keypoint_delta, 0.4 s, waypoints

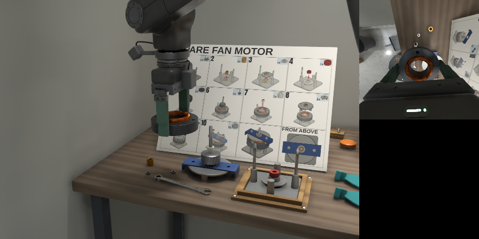R -16 248 765, 1 100 0, 38 0 93, 99. Base. Camera 383, -1 30 95, 100 2 0

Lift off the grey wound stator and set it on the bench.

R386514532502500509495499491
